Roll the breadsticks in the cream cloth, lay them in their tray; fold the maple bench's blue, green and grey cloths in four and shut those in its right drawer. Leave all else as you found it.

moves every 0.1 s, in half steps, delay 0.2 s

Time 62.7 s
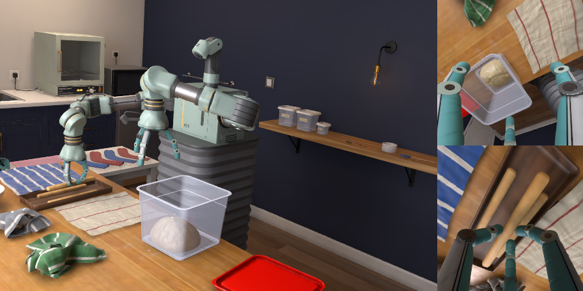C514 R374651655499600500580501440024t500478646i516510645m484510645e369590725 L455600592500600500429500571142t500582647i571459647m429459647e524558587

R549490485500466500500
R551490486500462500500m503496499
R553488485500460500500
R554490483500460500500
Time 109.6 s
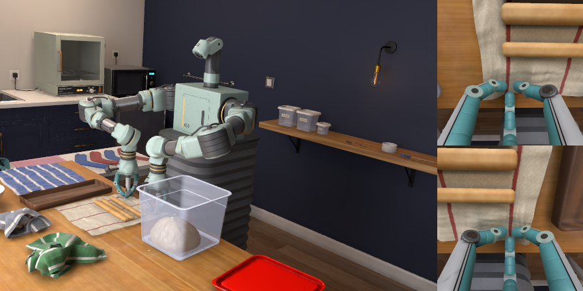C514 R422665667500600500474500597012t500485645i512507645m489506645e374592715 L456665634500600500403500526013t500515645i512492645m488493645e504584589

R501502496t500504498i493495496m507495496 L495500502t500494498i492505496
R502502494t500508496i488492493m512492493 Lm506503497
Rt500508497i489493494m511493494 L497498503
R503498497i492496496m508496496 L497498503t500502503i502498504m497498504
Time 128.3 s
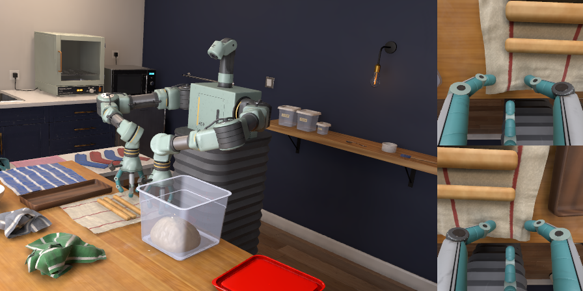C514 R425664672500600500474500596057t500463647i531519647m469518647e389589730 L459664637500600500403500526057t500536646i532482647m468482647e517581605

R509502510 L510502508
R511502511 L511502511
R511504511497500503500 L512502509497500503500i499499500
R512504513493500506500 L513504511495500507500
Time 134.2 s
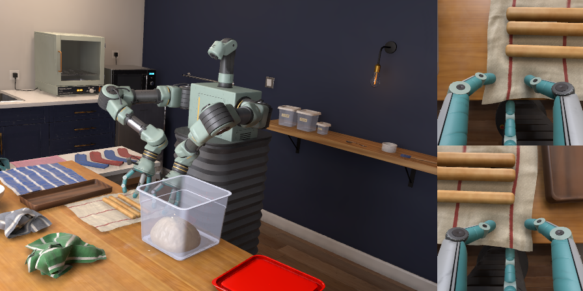C514 R428667675469590469470521593058t500463647i534517647m469518646e393578720 L463667641470590470407479529058t500536646i534483647m469482647e505570610

R509504510i493504500 L510502508i494496500
R509504510 L510502508i493496500
R509504510i491504499 L508502507i493496499
R509504510i490505499 L508504507i492496499
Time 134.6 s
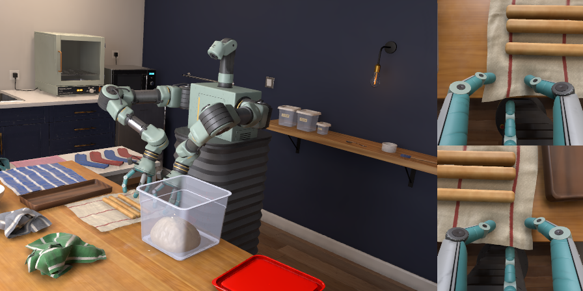C514 R429667676469590469470521593058t500463647i535517648m469518646e393578720 L463667642470590470407479530058t500536646i535483647m469482647e505570610

L508504507
R507504509i490505498 L510504508i492496499
R507504509i489505498 L509502510
R509504510 L509502510i491496499
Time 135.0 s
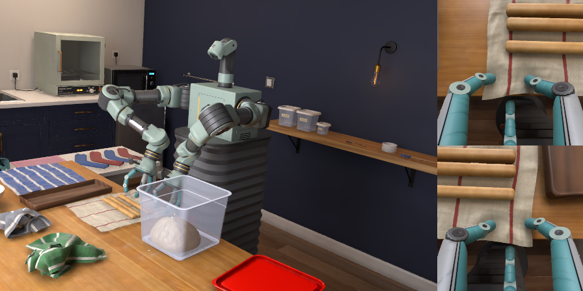C514 R430667677469590469470521593058t500463647i534517647m469518646e393579720 L464667642470590470407479530057t500536646i534482647m469482647e505570610

R509504510i490505499 L509502510
R509504510 L510504508i492496499
R509504510 L510504508
R509504510 L510504508
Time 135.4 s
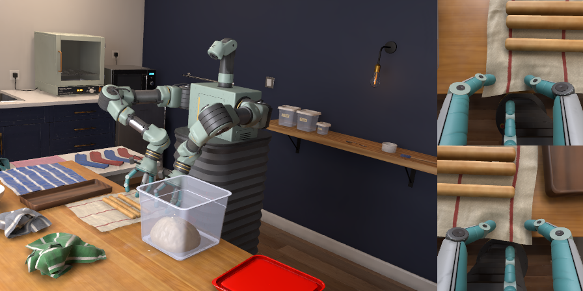C514 R431667677469590469470521593057t500463647i532518646m469518646e394579719 L465667643470590470407479530057t500536646i532481647m469482647e504570611

R509504510 L510504508
R507504509 L510504508
R507504509 L510504508e494496504
R507504509 L510502508i492497499e491490507
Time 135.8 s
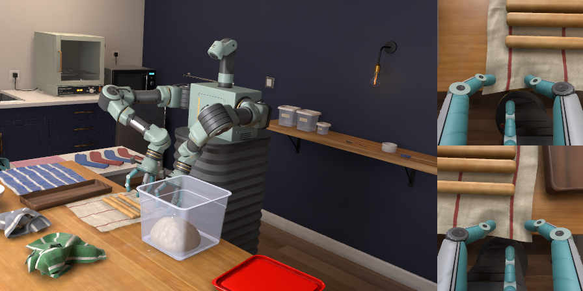C514 R431667678469590469470521593057t500463647i532519646m469518646e394579719 L465667644470590470407479530057t500536646i532482646m469482647e504571611

R509504510i491504499 L510502508e484484513
R509504510 Le477476519
L508502507
Li493497500
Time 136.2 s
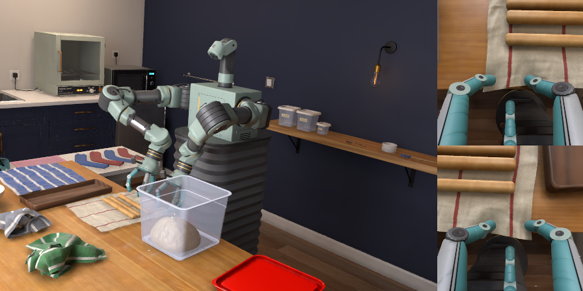C514 R432667679469590469470521593057t500463647i532519646m469518646e394579719 L466667644470590470407479530056t500536646i531482646m469482647e501568613

hold
hold
Ri492503500
hold
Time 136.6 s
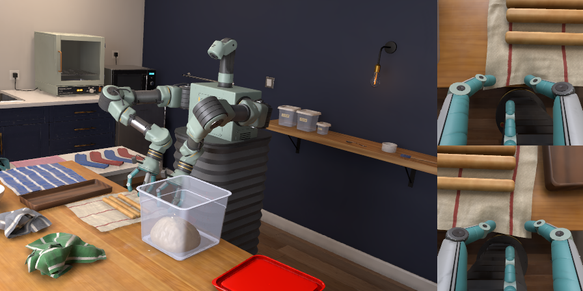C514 R432667679469590470470521593056t500463647i531519646m469518646e394579718 L467667645470590470407479530056t500536646i531481646m469482647e499566614

L504504501i494497500
R504504501 L504504500e496492505
R506504500 L505504498e496490505
R508504497i493502500 L506504496i495497500e503492499
R508504497 L509504495e512502492
R509506495 L509504495i497496500e515508489
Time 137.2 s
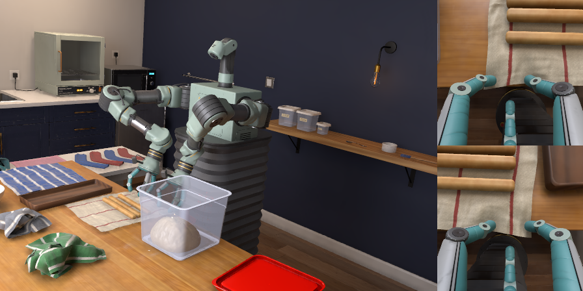C514 R433667679469590470470521593057t500463647i531520647m469518646e394579718 L467667645470590470407479530055t500536646i530482646m469482647e498564615

R509506493i493500499 L509504495e515508489
R509506493i492499499 L509502495i499495501e512504492
R509506493i492497499 L509502493
R509504493 L510502491501498498500i501494502
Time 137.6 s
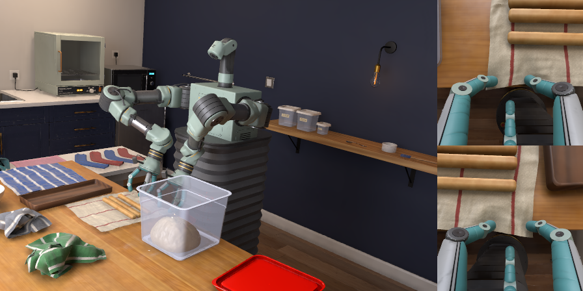C514 R433667678469590470470521593059t500463647i532522647m469518646e395579717 L467667644470590470407479530054t500536646i528484646m469482647e500564614

R507504492i491495498 L510502491i502493502e519508486
R507504492i491494498 L507502492i503493502
R510504491i491494498 L507502494i503493501
R510504491i492494499 L507502494i504493501
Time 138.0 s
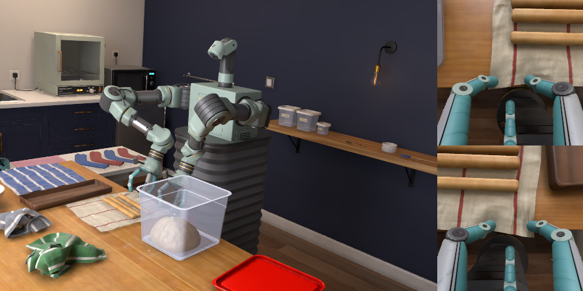C514 R434667678469590470470520593058t500463647i532522647m469518646e396579716 L468667643470591470407479529054t500536646i528483646m469482647e502564613

R509504493 L507502494i504493501
Ri493495500 Li504495501
L505502498
Ri494497500 Li503496501
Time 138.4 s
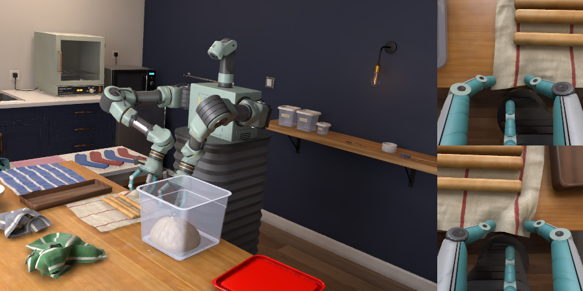C514 R435667676469590470470521593056t500463647i530518646m469518646e396579715 L469667642471591469406480529056t500536646i530480646m469482647e503564612

Li502497501
Ri496499500 Li502498501
hold
Ri497500500 Li502499501
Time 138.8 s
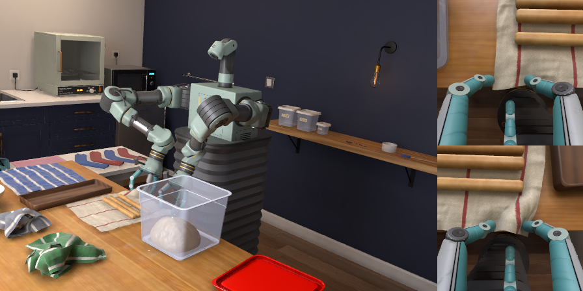C514 R435667676469590470470521593054t500463647i529516646m469518646e396579715 L469667642471591469406480529058t500536646i532480647m469482647e503565612

Ri498501500 L502502501
L499502504i501499501
Ri499501500 L498502506i501500501e504512495
Ri499502501 L495502507e507518492
Ri499502501 L494502509e511522489
Ri499502501 L493500508i499502500e510522491
Ri500502501 L493500508i498503500e510520491
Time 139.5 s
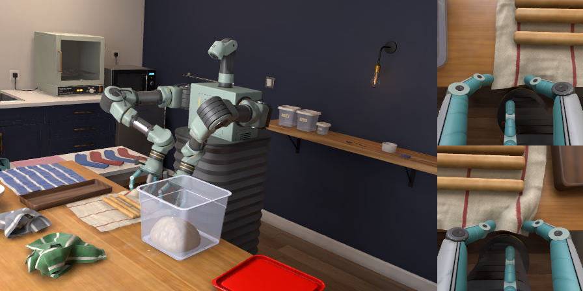C514 R435667676469590470470521593055t500463647i530517646m469518646e396579715 L469667642471591469406480529059t500536646i535479648m469482647e503566612

Ri500503501 L493500508i496503500e510520491
L494500509i496503499e507518494
Ri501503501 L494500510i495503499
L494500509
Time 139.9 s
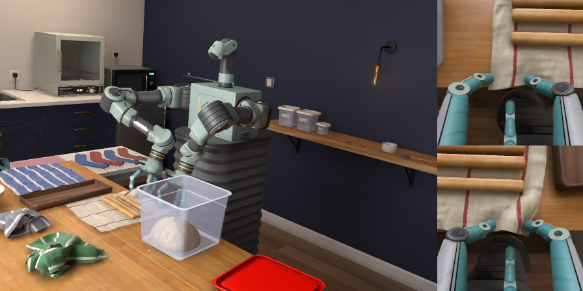C514 R435667676469590470470521593055t500463647i530517646m469518646e396579715 L467667643471591469406480529058t500536646i534481648m469482647e504569611

Ri502503502 L494500510i495502499
L494500510
Ri502504502 L494500510
L494500510i496501499
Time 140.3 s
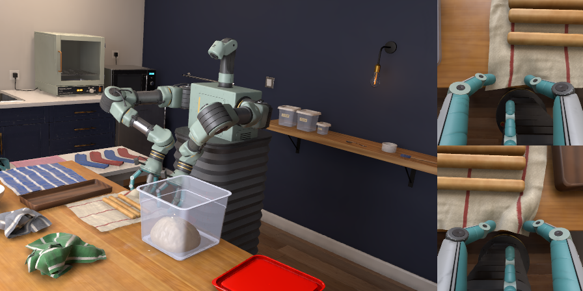C514 R435667676469590470470521593055t500463647i530517646m469518646e397579715 L467667644471591469406480529057t500536646i532482647m469482647e503570611

Ri503504502 L494500510
R499504502 L494500510i496500500
L494498509
L494498509
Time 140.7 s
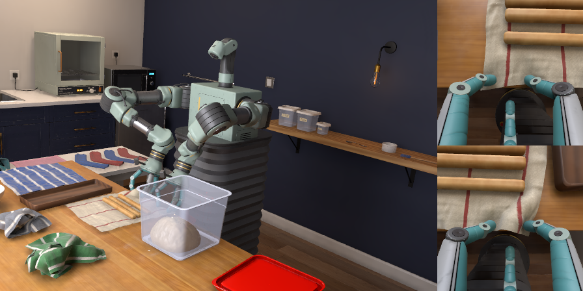C514 R436667676469590470470521593055t500463647i530517646m469518646e397579715 L466667646471591470406480529056t500536646i531483646m469482647e502570612

Ri503505501 L494500509
Ri504505501 L494500510
L494500510
L494500509
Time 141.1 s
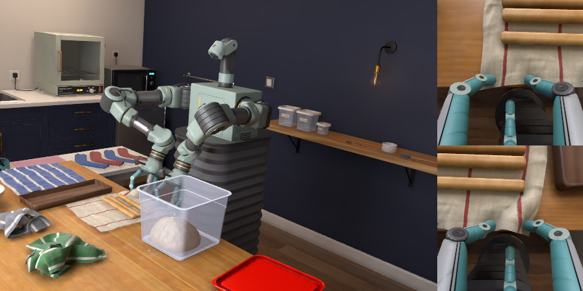C514 R436667676469590470470521593056t500463647i531518646m469518646e397579715 L465667647471591469406480529056t500536646i531482647m469482647e500570613

L495500507
Ri503504502
hold
hold
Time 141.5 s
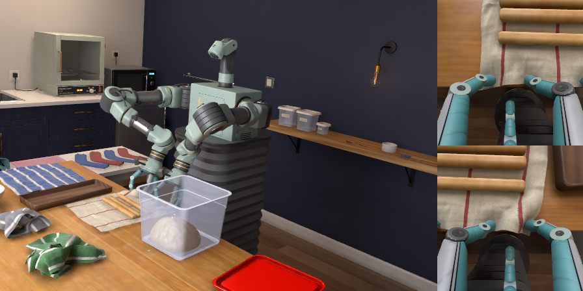C514 R436667676469590470470521593057t500463647i533519647m469518646e397580715 L464667647471591469406480529056t500536646i531482647m469482647e500570613

hold
Ri501504501 Li497501500
Ri500503501
hold
Li498501500
Ri499503500
Ri498502500
Rt500502500i497501500m501500500
Rt500503499i495498499m503498499 L501498503
R499500502t500507498i490494497m509495497 L501496503i499500500
Rt500511497i484491495m514492496 L499492502
Rt500510498i485492496 L499490502
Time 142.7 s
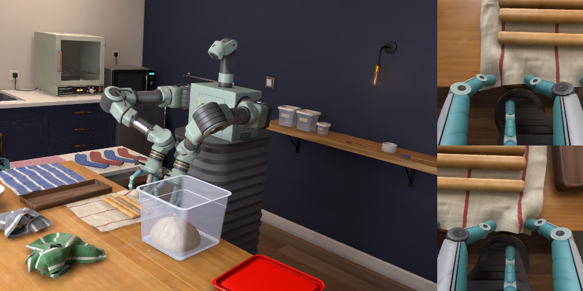C514 R435667676469590470470521593055t500465646i533519647m470517646e396579715 L464667647471591469406480529056t500536646i531482647m469482647e499570613

R502500501t500509498i488494497m509495498 L501488503i500500499
R502500501t500508499i492496499m506496499 L504488501i501500500
R499500502t500507499i494497499m505497499 L504488501
R499500502t500506499i495498499m504498499 L504490500
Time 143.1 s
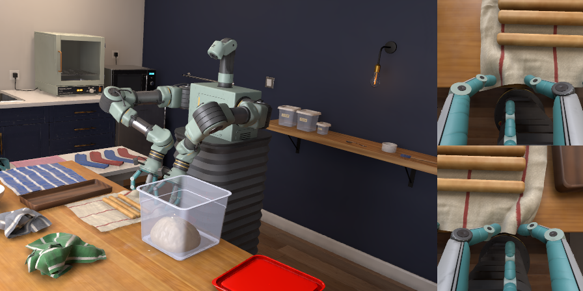C514 R435667675470590470470521593026t500476644i518510642m484509642e396579715 L464666647471591470406479529056t500536646i530482646m469482647e500569613

R497500501503500499500t500505499 L505492498
R497498501503500497500t500504500i498500501m501499501 L505494498
R497498501507500494500t500505500i497499500m503498500 L505494498
R497496501511500489500i497498500 L505496498
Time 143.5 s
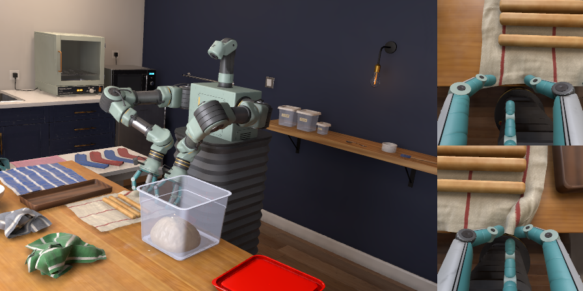C514 R435667675470591470470521593015t500481643i513507642m488507641e396579716 L464664647471591470406479529056t500536646i531482647m469482647e501568613

R496496500513500488500t500505499i496498499m504498499 L505496498
R496496500514500486500 L505498498
R496496499514500486500t500505499i497498499m504498499 L505498498
R498496499514500486500 L505498498
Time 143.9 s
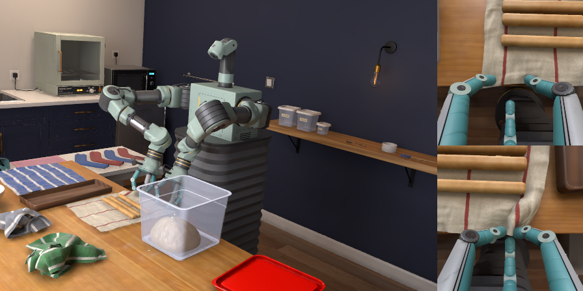C514 R434666675475593475471518594008t500485643i509506641m491505641e394578719 L465664646471591470406479529056t500536646i531482647m469482647e502568612

R498496499514500486500t500504499i497498499m503498499 L506498496
R498494499514500486500t500501501i499499501m501500501
R497494497514500486500t500498502i502502503m497502503 L506498496
R497494497514502486500 L505498498
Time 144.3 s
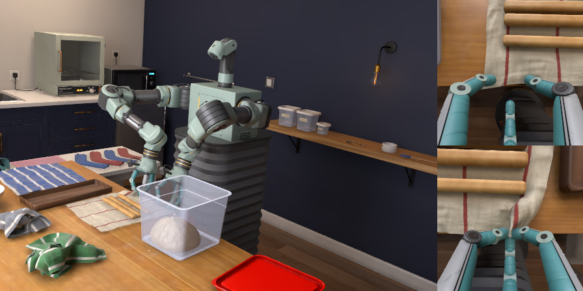C514 R434666675482597482472512595001t500489643i508504641m494503641e393578721 L466664646471591470406479529056t500536646i531482647m469482647e503568612

R497494497515502484500t500499501i501501501m499501501e498494506 L505498498e505502498
R497494497514500486500 L505498498e506496496
R497494497511500487500t500501500 L505498498
Ri499499500 L508498497
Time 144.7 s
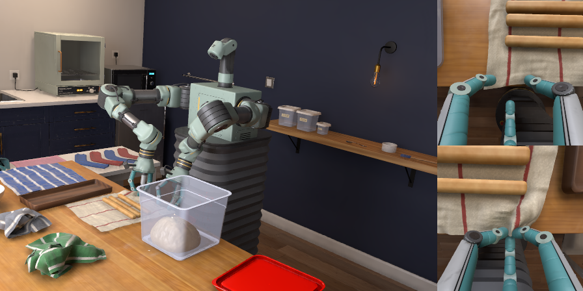C514 R434666674490599491474506596006t500488644i509506644m491505643e392577722 L466664645471591470406479529056t500536646i531482647m469482647e504568611

R498496499504500495500
R500496500m501499500 L508496497
R498496499
L505498498
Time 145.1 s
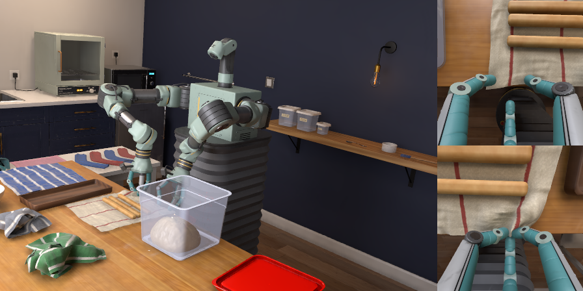C514 R433665674495600495474503596004t500489644i509505644m492505643e392577722 L467664644471591470406479529056t500536646i531482647m469482647e504567611

Rt500501500 L504498500
hold
hold
Rm501500500 L502498501
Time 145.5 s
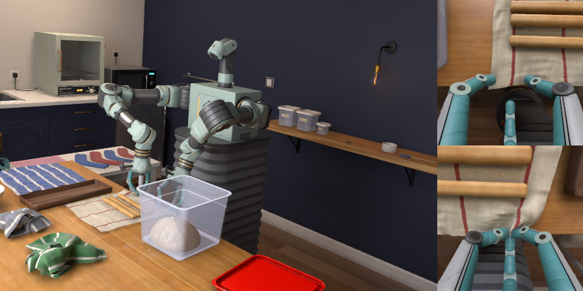C514 R433665674495600495474503596003t500489644i508505644m492504643e392577722 L468664644471591470406479529056t500536646i531482647m469482647e505567611

Ri499499500
hold
R502498501t500501500
hold
Rm501499500
R500496504t500501500 L501498503
R500496506i499499500
R496496509 L500498504
R496496511t500502500m501499500 L498498506
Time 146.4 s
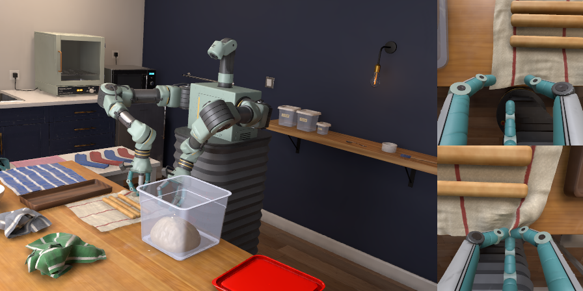C514 R433665674495600495474503596002t500490645i508505644m493504644e392577723 L468664643471591470406479529056t500536646i531482647m469482647e505567610

R496496511i498499499
R495494513m502499499 L498500506
R495494513t500502499i497498499
R494494515m502499499 L498500506
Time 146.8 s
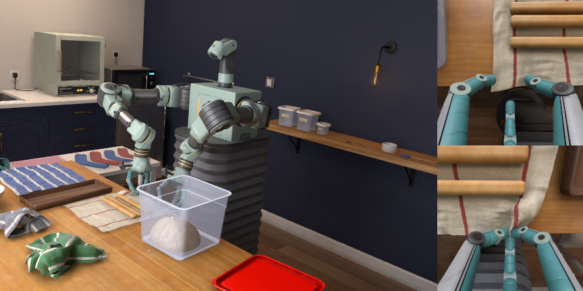C514 R432665675495600495474503596001t500490645i508505644m493503644e391576724 L467664644471591470406479529056t500536646i531482647m469482647e505567611

R497494514
R497496514t500503499 L498498506
R497496514
R496496511 L500498504
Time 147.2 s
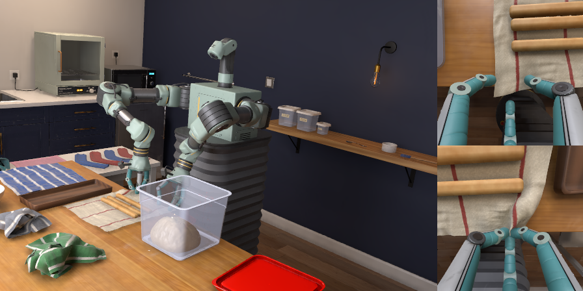C514 R431664677495600495474503596001t500490645i507505645m494503644e390576726 L467664645471591470406480529056t500536646i531482647m469482647e504568611

R496496509 L500500504
R499496508
hold
hold
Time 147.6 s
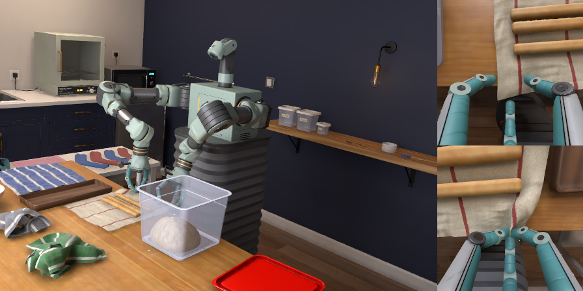C514 R430664678495600495474503596001t500491646i507505645m494503644e389576728 L466665645471591470406480529056t500536646i531482647m469482647e503568611

hold
L500500504
L497502507
L496504511
L495506513
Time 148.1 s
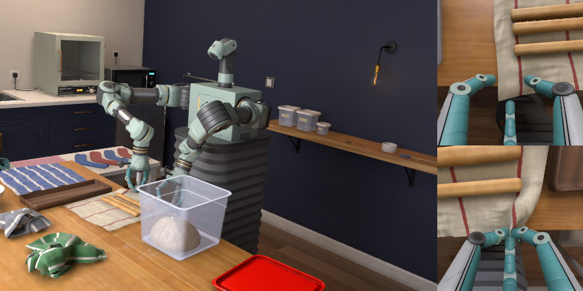C514 R430664679495600495474503596001t500491646i507505645m494503644e389575728 L466665645471591470406479529056t500536646i531482647m469482647e503569612

L494506515
L497506514m501500500
L496502509t500497500i495503499m505503499
Li497502500m503502500
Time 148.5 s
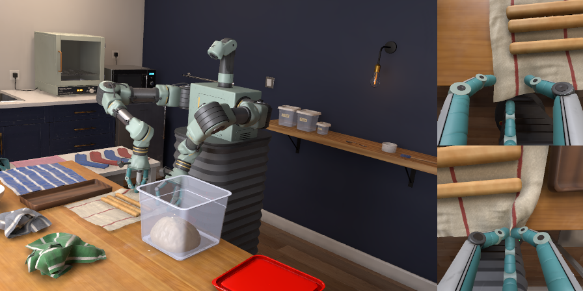C514 R430664679495600495474503596001t500491646i507505645m494503644e389575728 L465666647471591470406480529056t500536646i531482647m469482647e501570613

Li497502499m504502499
L500496500t500494499i493504498m508504498
Lt500499500i499500500m501500500
L498496499t500496499i496503499m504502499
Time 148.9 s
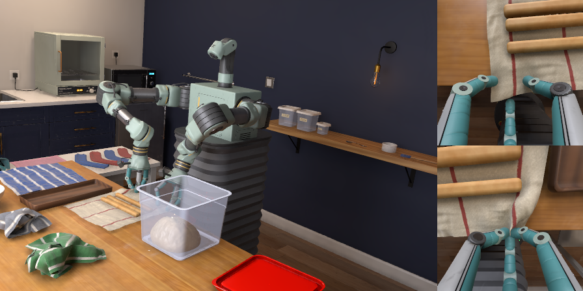C514 R430664679495600495474503596001t500491646i507505645m494503644e389575728 L464666648471591470406480529046t500532646i527485646m474485646e500570613

Lt500498500i500500501m499500501
L500496500t500499500i499501500m502501500
L501496498t500496499i494503498m506504498
L501496498t500497501i497501501m503502501
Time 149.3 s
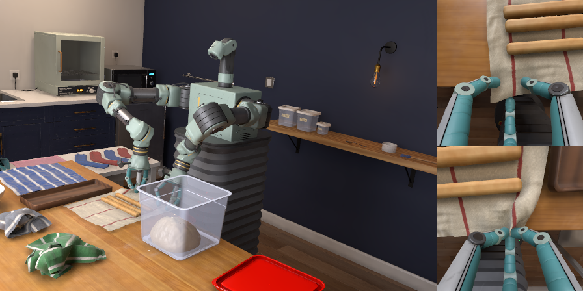C514 R430664679495600495474503596001t500491646i507505645m494503644e389575728 L464666647471591470406479529041t500529646i524486646m476486646e500570613

L501496498
L500496500501500498500t500498501i499501502m501501502
L498496499504500495500t500499500i500501500m501500500
L499496497507500492500t500495498i494504497m507504497
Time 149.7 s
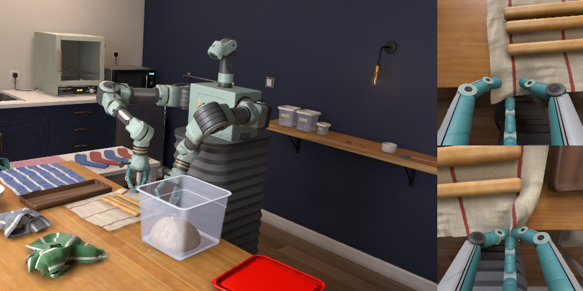C514 R430664679495600495474503596001t500491646i507505645m494503644e389575728 L464666647471591470406480529034t500526647i521487647m479488647e501570613

L499494497510500491500t500491497i489507495m512507495
L499494497511500489500t500489496i487507494m513508494
L498492499511500489500
L498492499511500489500t500495499i494503498m506503498
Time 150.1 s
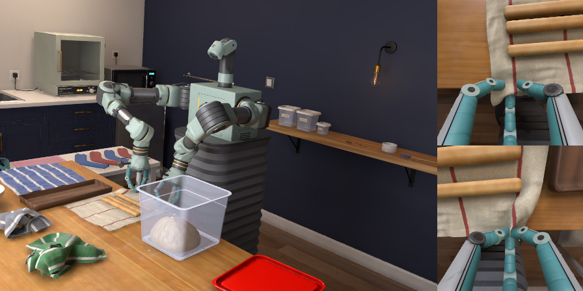C514 R430664679495600495474503596001t500491646i507505645m494503644e389575728 L464666646475593474406483528013t500517644i512493642m489494643e503568612

L498492499511500489500t500497500e514484493
L499492497511500489500t500497500i496502500m504502499e510486497
L499492497511500487500t500496499i495502499m505502498
L499492497513500488500t500496499i495503498
